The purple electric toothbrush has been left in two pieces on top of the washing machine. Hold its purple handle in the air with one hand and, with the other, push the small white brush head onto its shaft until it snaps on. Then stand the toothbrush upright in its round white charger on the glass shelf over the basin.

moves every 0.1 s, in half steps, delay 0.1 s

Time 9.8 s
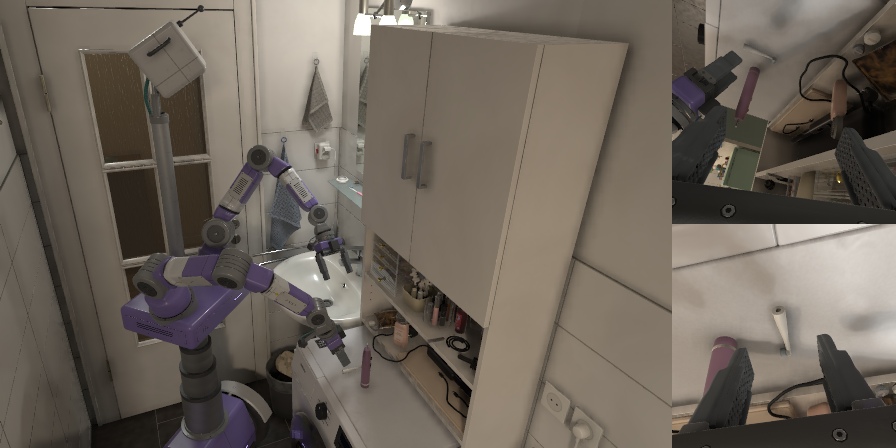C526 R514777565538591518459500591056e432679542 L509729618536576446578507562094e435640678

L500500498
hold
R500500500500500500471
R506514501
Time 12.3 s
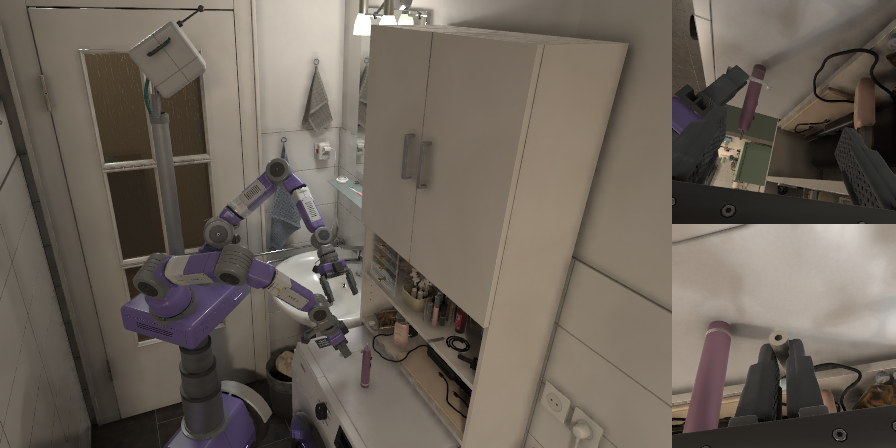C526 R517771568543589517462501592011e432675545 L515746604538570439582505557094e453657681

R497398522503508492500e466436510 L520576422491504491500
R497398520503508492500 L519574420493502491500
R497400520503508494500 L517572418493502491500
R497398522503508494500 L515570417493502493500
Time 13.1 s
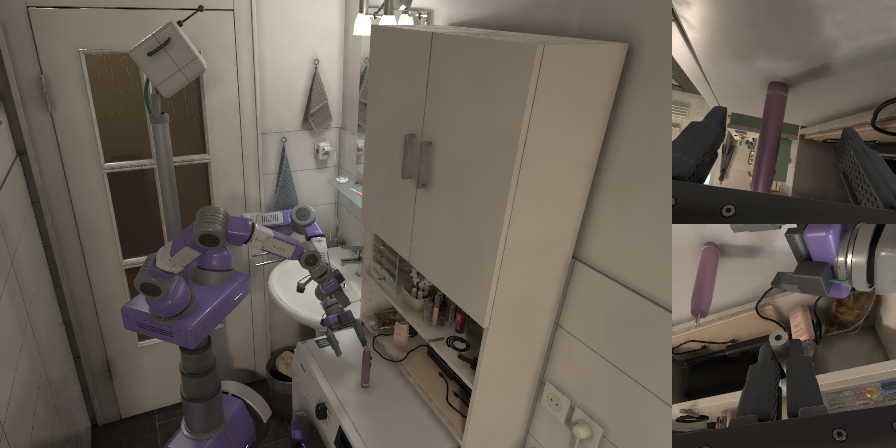C526 R515727577554583515474500596011e417650551 L523776571543559431585500553094e474699669

R498444512501504496500 L502510486
R499472506 L501504494
hold
R502500500
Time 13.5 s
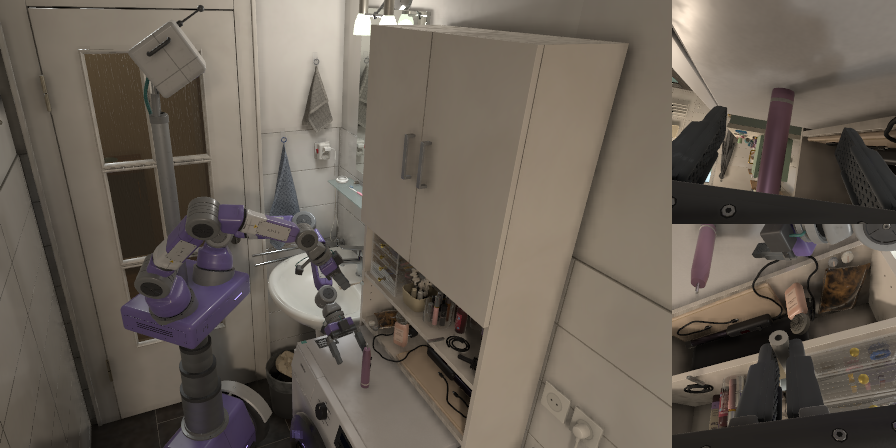C526 R515714580556581513477500597011e412645553 L523779568544557431585500553094e474704666

hold
L502502498500500500460
L510504485500500500460
L518508468500500500460
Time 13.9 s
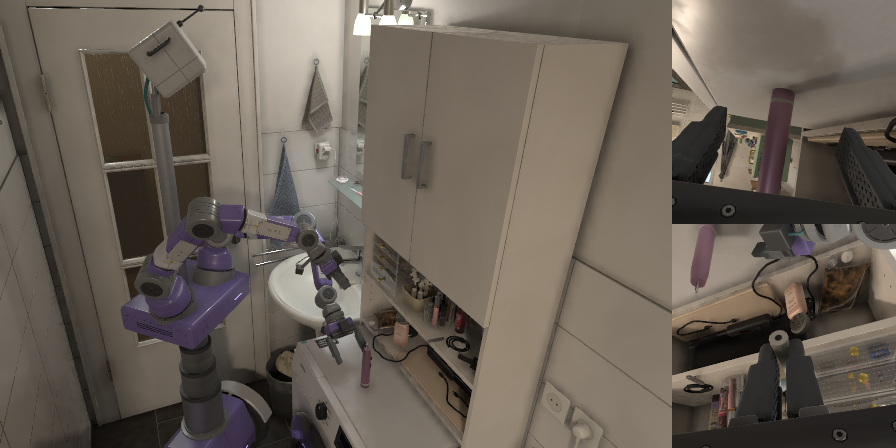C526 R515714580556582513477500597011e412645553 L523779567544557431585500553094e474704666

L526512453
L531514446500500500460
L531512448500500500471
L526510457
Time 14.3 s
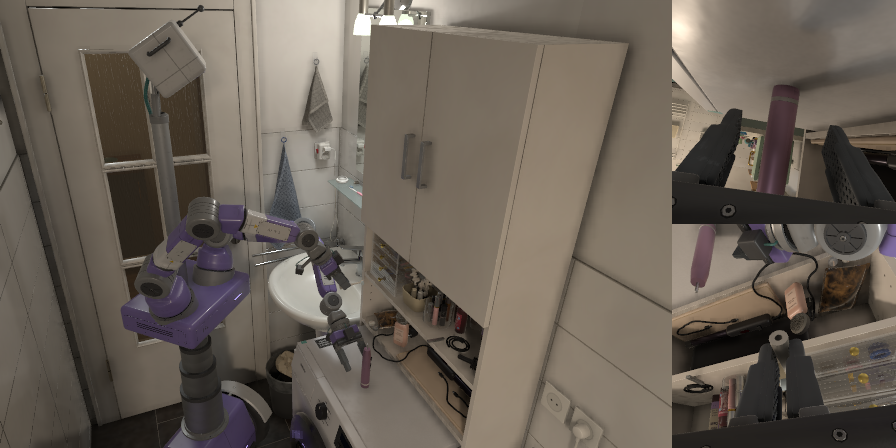C526 R515714580556582513477500597011e412645553 L529781558543557431585500553063e475706655

L520508468
L515504478
L508502489
hold
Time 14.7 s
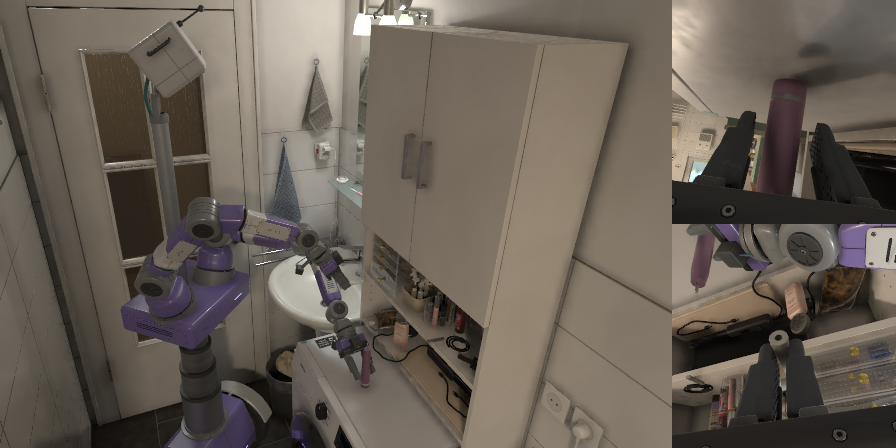C526 R515714580556582513477500597011e412645553 L534783551543557431585500553048e474709645

hold
L500500500500500500460
L500500500500500500460
L500500500500500500460
hold
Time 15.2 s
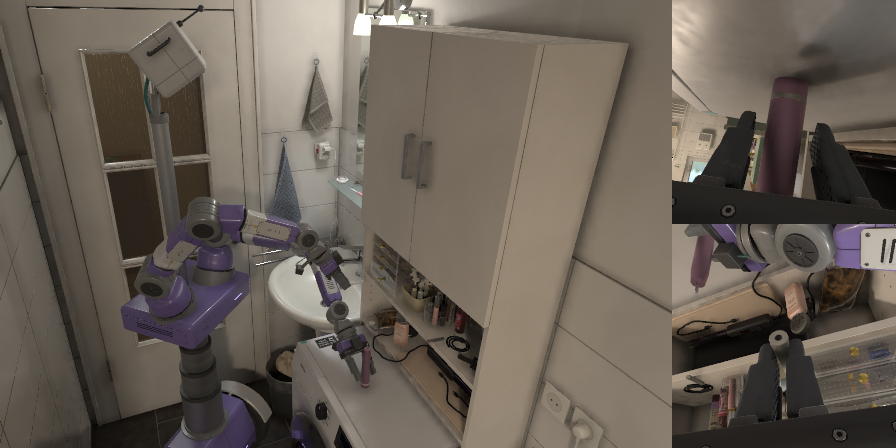C526 R515714580556582513477500597011e412645553 L534783550543557431585500553048e474709644

L500500500500500500466
hold
hold
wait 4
R500496500 L495476505497502506500
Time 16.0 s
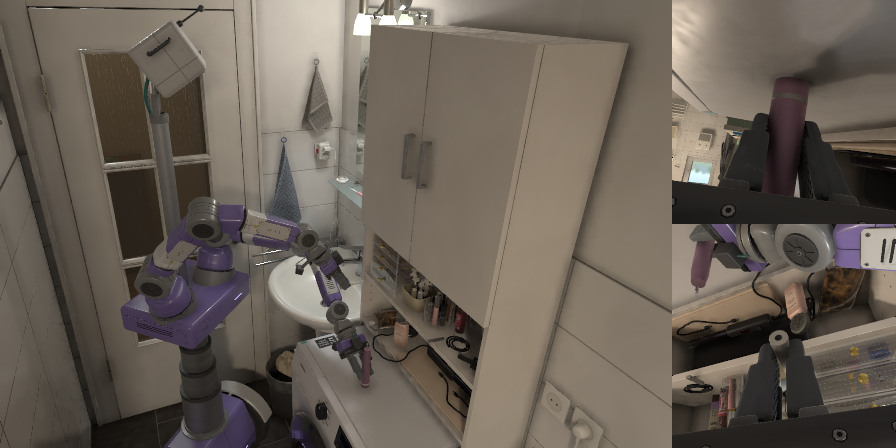C526 R515714580556582513477500597011e412645553 L534783551543557431585500553028e474709644

R502490500 L487448510496502512500
R502482502 L473428519493504519500
R504478503 L455424520490506529500
R506472501 L445432521487506535500
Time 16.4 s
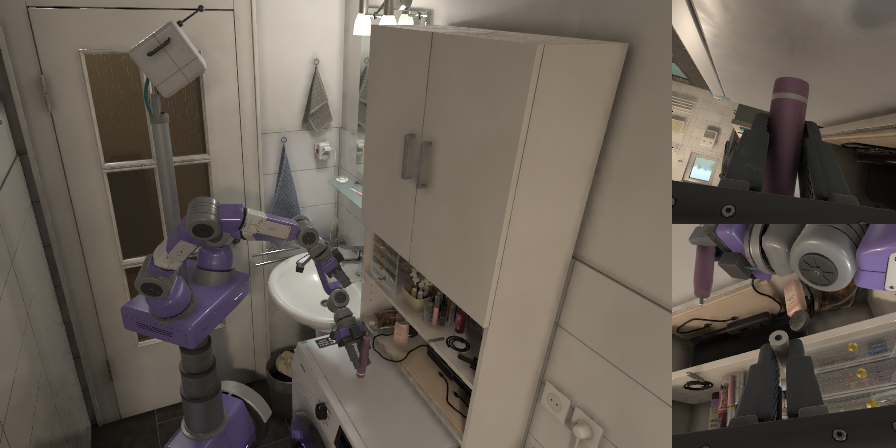C526 R516711580556582514477500597011e412645554 L529772553535559427585511551028e474699647

R508472501 L439444518487506537500
R512480502 L437450518487506537500
R514494504 L437450518487506537500e486450528
R514512504 L437448518487506537500
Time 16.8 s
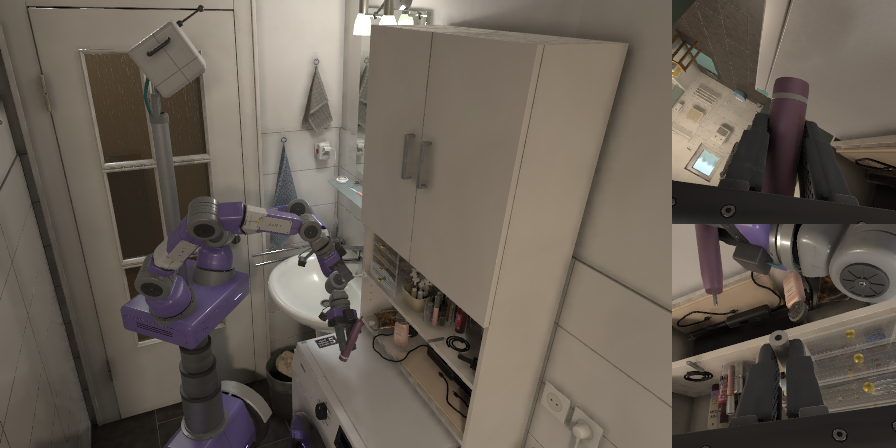C526 R518707580556582513477500597011e413645554 L516760557517559421581538545028e472685655

R510524503 L437448518487508535500
R502528500 L437448518487508535500
R496524497 L437448518487506537500
R492516497 L437448518487506537500
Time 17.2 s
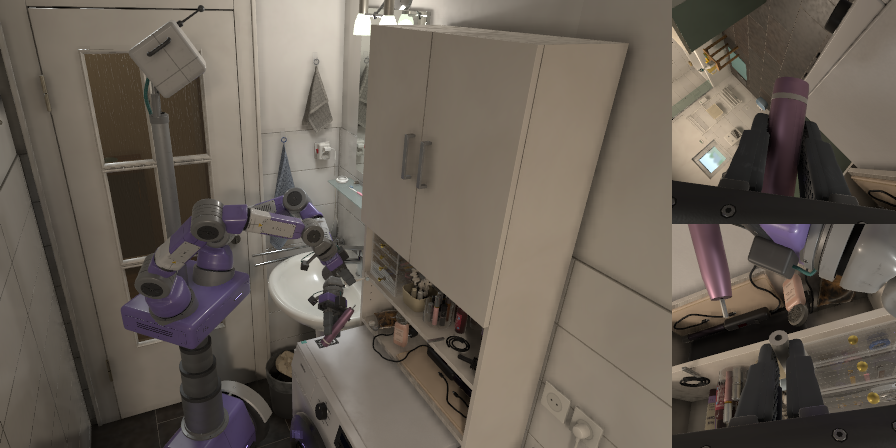C526 R519711581556582514477500597011e415647555 L503749561498553415569562537028e469676661

R488510496 L439448518487506537500
R486506496 L439446518487508537500
R486504496 L439446520487508535500
R488504498 L439446518485506534500
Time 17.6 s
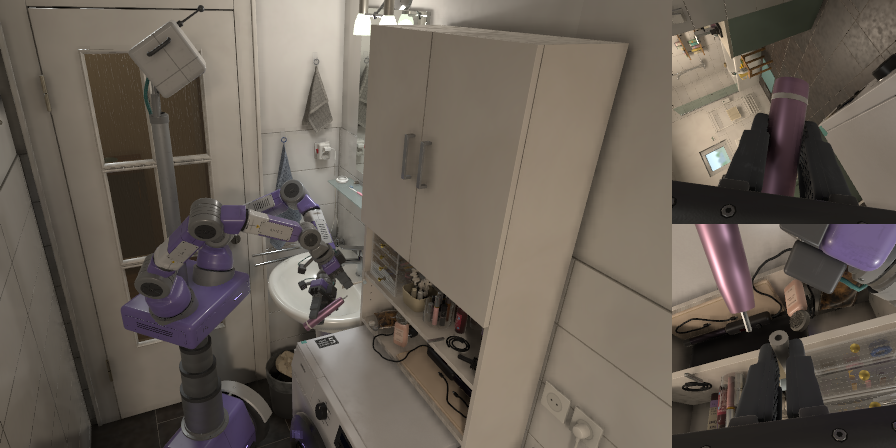C526 R517714580556581513477500597011e414646554 L490738565481542411551581528028e466671667

R490504499 L443448519487506535500
L453456516490506529500
L466468512491504521500
L481484506
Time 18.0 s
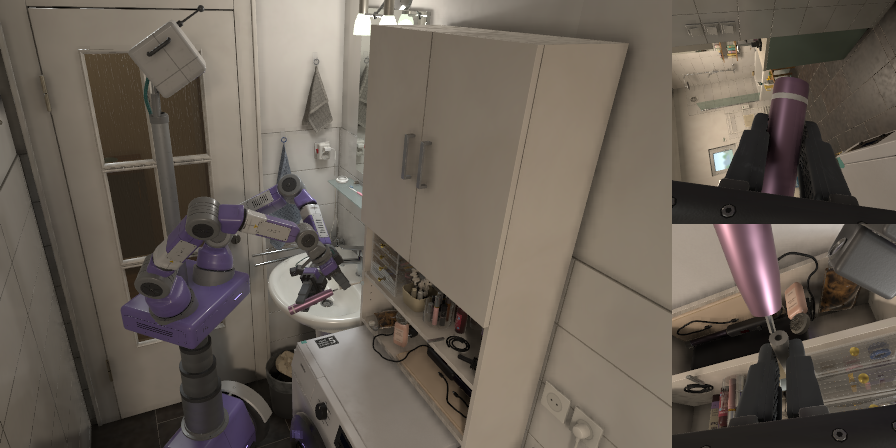C526 R515714580556581513477500597011e412645553 L478727569470529409532593519028e463668673

hold
hold
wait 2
R496500501
R492500503500500498500
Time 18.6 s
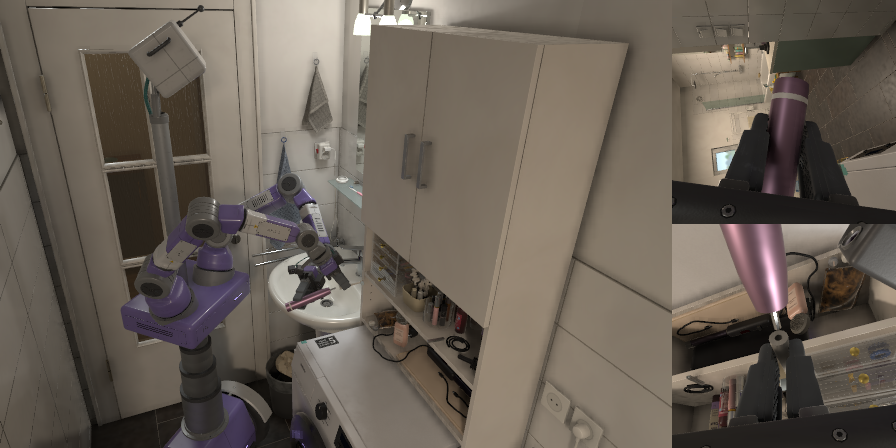C526 R515714580556582513477500597011e412645553 L477726569469526409530594517028e463668674

R490500501
R492502499
R492504497
R492502497
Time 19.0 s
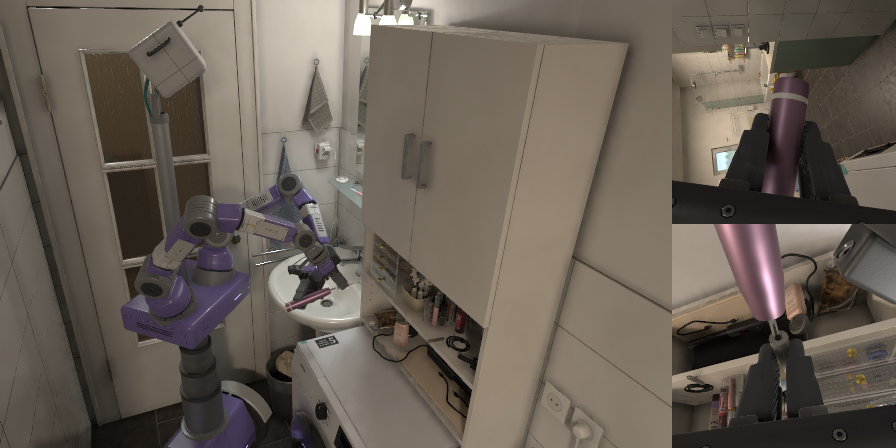C526 R513714580557581514477500597011e411644553 L477726569469527409530594517028e463668674

R492498497
R494494499
R496496497
R498498498
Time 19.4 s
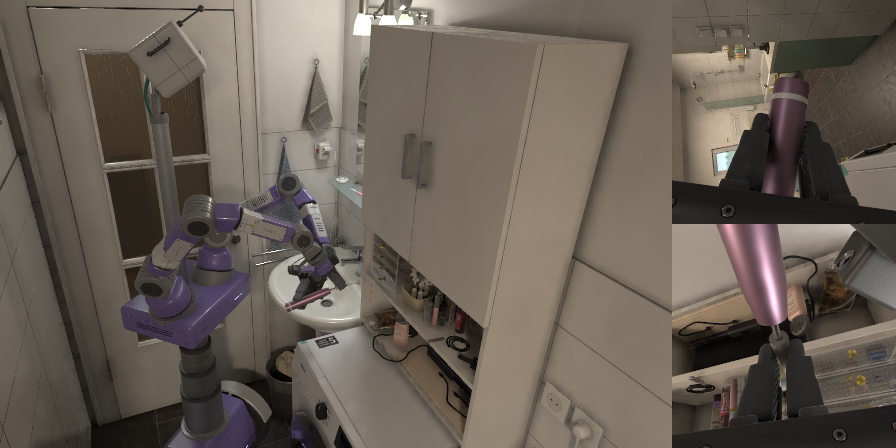C526 R512714579557581514477500597011e410643553 L477726569469527409530594517028e463668674

R498498502
R495498505 L502500500500500502500
R494500503502500488500
R492500497505500478500
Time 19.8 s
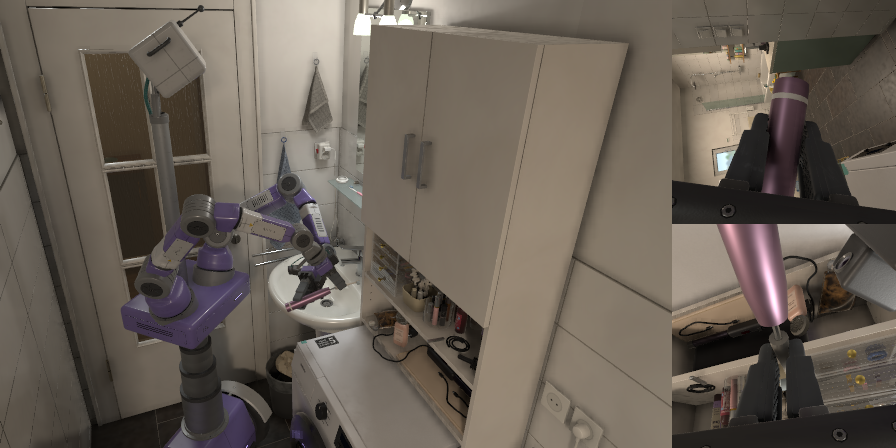C526 R512714579557581514477500597011e409643553 L477726569469527409531594517028e462668674

R491500495505500478500
R490500497504500486500
R492502499503500494500
hold
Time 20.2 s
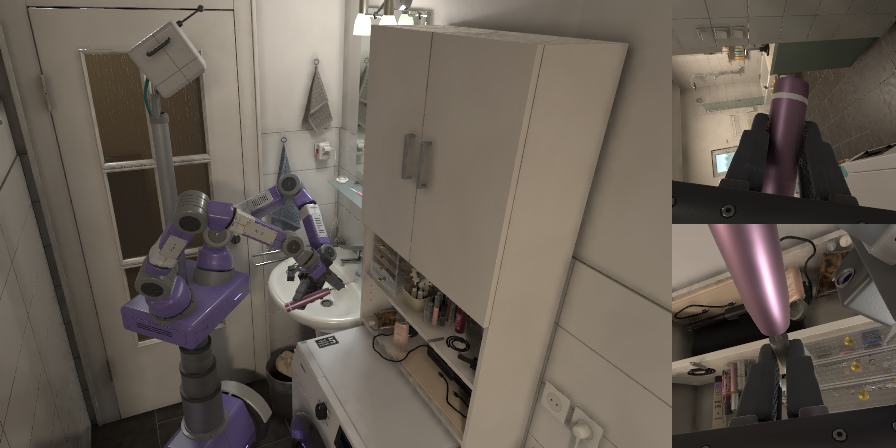C526 R510714579568571516477500597011e405640553 L476726569468527409530594517028e463668674

hold
hold
R486506496
R476510495499502504500
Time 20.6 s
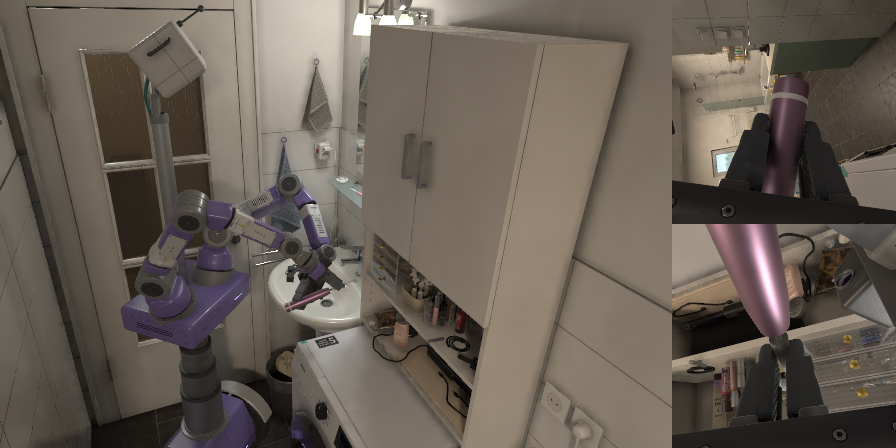C526 R510714579569570517477500597011e404640553 L476726569468526409530594517028e463668674

R469514492499504508500
R467514492499504508500
R465518491499504510500
R465518493
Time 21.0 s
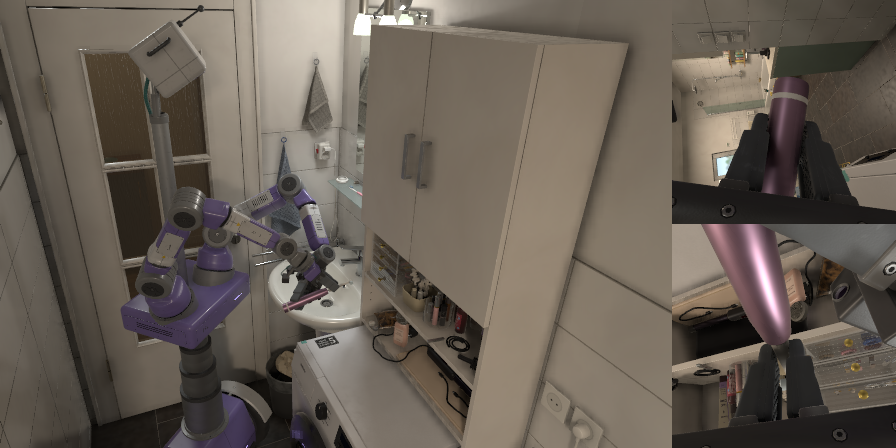C526 R506715578569571515479499598011e402638553 L474727568466526410530594516028e463668674

R473514494499502510500
R478514495
R492510499499500508500
R506504501499498506500
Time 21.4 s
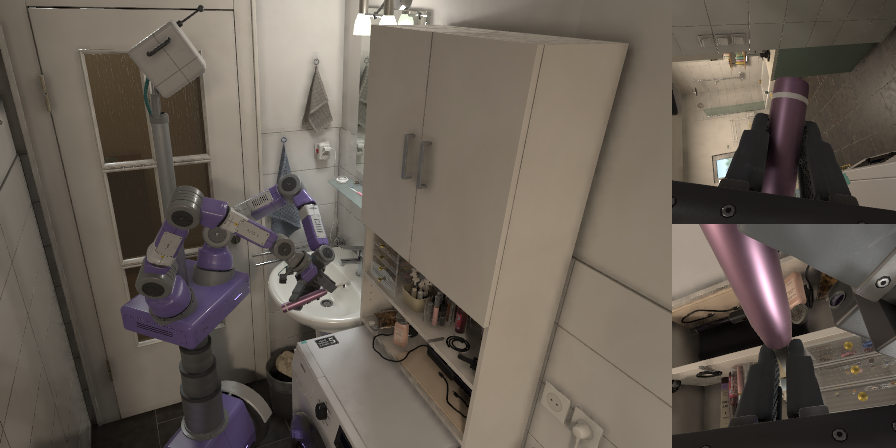C526 R505715577569571515479499598011e400637554 L474727568466526410530594516028e463668674

R514500504498498502500
R516496502498498500500
R512496502
R508496499
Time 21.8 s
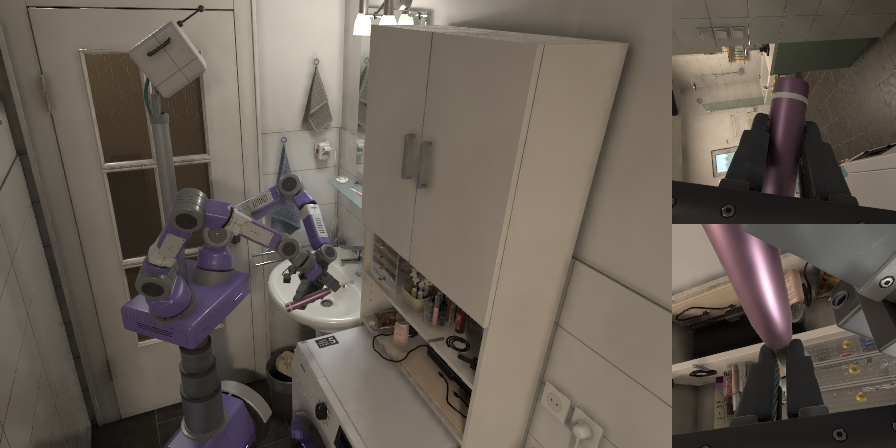C526 R508715579568571516477500597011e403639553 L477726569468527409530594517028e463668674

hold
R504496501
hold
hold
R504498501500500498513
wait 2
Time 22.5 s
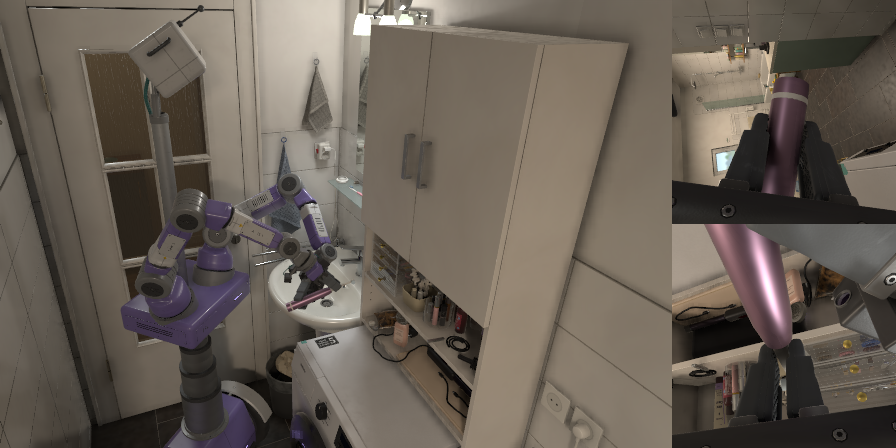C526 R508715579568571516477500597011e403639553 L477726569469527409530594517028e463668674

hold
hold
hold
R492492499500500500532
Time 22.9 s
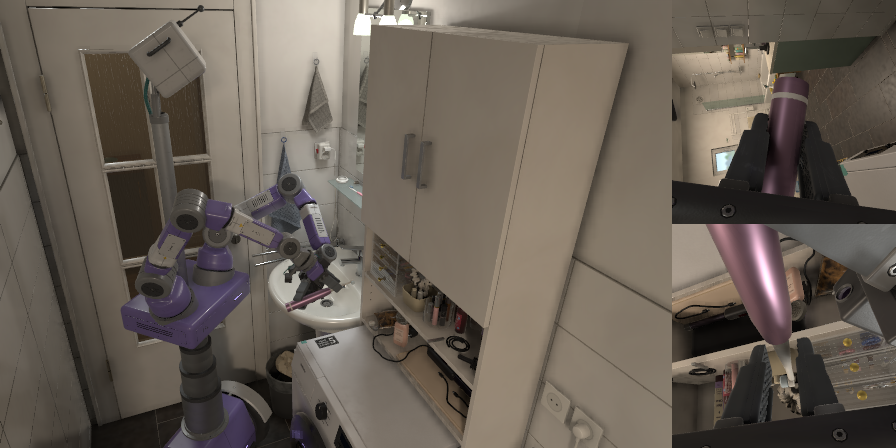C526 R509714579569571516477500597024e403639553 L477726569469526409530594517028e463668674

R480480495
R465462491 L500496514502496498500
R449448489 L503488539508490499500
R447448489 L507480568514484498500
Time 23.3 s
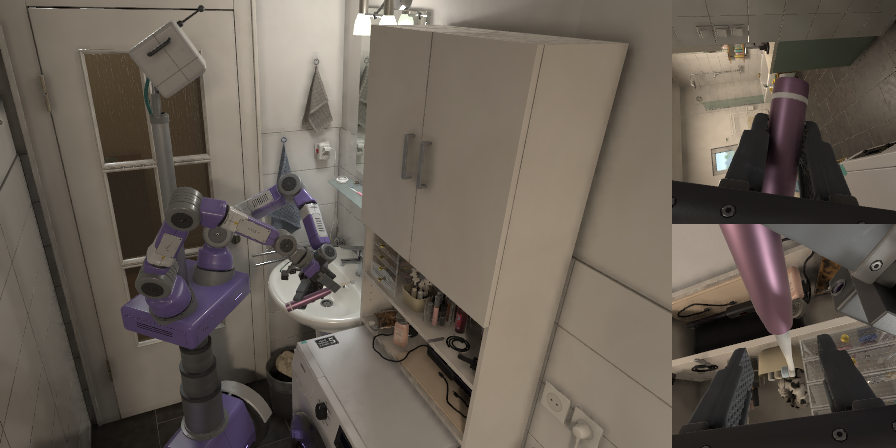C526 R505710578569571516477500597056e398637552 L477726570470527409530594518028e462667675

R459458492 L508476590520478499500
R476476495 L513474603524474499500
R492490497 L514474607524472499500
L514472609525472497500
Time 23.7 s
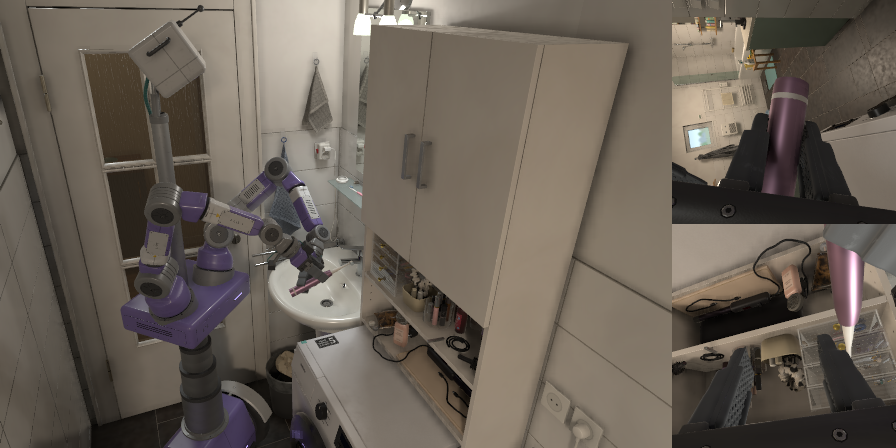C526 R496701576569571516477500597056e388633549 L479721588484540410526590535028e447652683

R500500500 L514472609525474497500
L516472609524474499500
L518472609524472499500
L520472612525472497500
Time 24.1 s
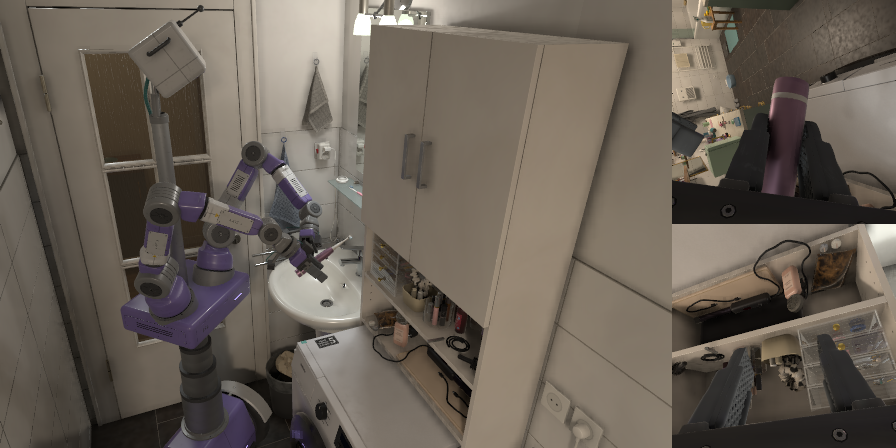C526 R496701575569571516477500597056e387633549 L482715611503556417518581555028e426638685

L520472612525472497500
L523472614524472499500
L523470614524470499500
L525470614525470497500
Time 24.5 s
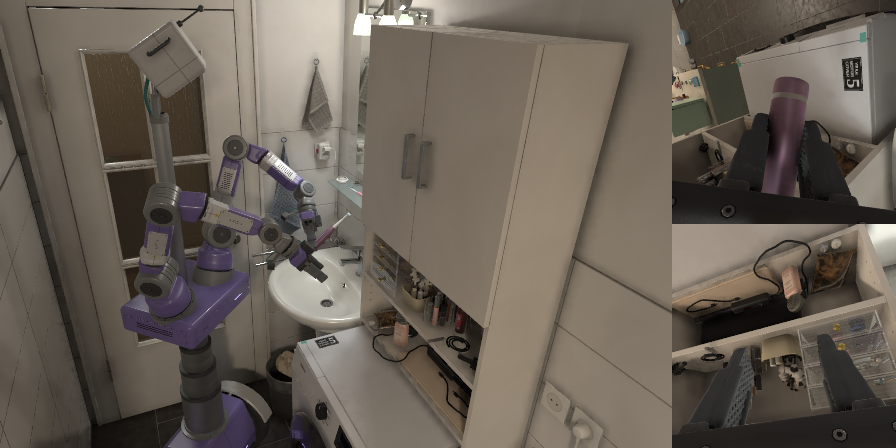C526 R496701575569571516477500597056e387633549 L486710635520569431505570571028e410631681

L525470612525470497500
L527472613526472499500
L529472615526470499500
L529470615525470497500
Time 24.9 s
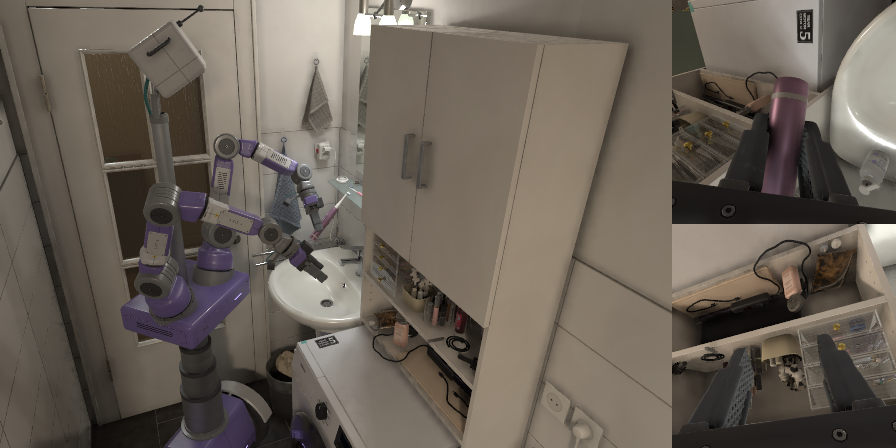C526 R496701575569571516477500597056e387633549 L491703660534580451488556582028e402629678

L527468613525470497500
L528470611525470497500
L530470609525470497500
L532470611524470499500
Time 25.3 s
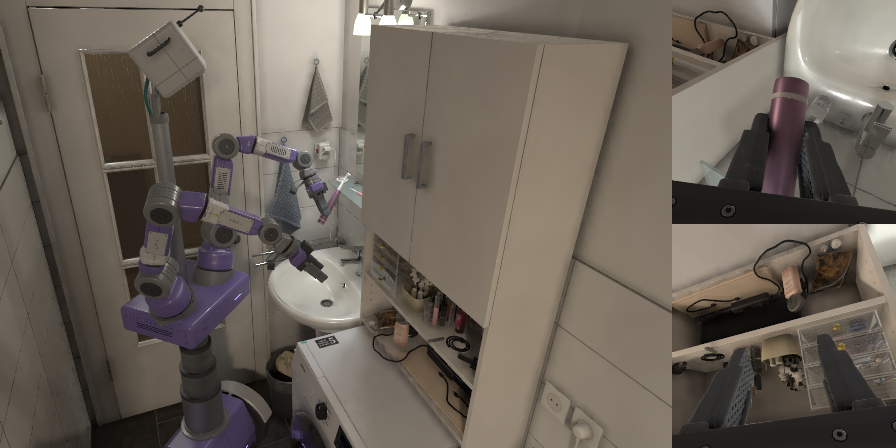C526 R496701575569571516477500597056e387633549 L496697684543586475470541586028e401629678

L532470611524470499500
L532470609525470497500
L534470609525470497500
L534470607525470497500
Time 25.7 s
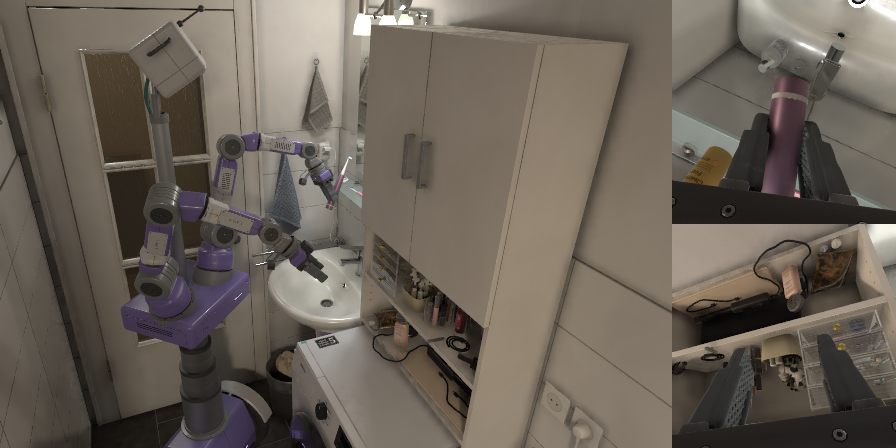C526 R496701575569571516477500597056e387633549 L503690708547588500451526583028e406630681

L536470608525468497500
L536468606525468497500
L536468606525470497500
L537468604525470497500
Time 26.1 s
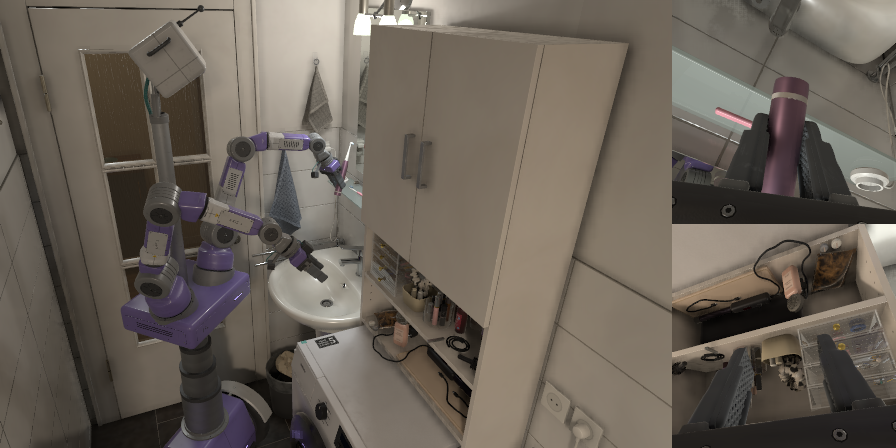C526 R496701575569571516477500597056e387633549 L510684732545585526433513573028e415634687

L535470601524470499500e562544536
L531474589520474499500
L523480570516480498500
L517486543512488498500
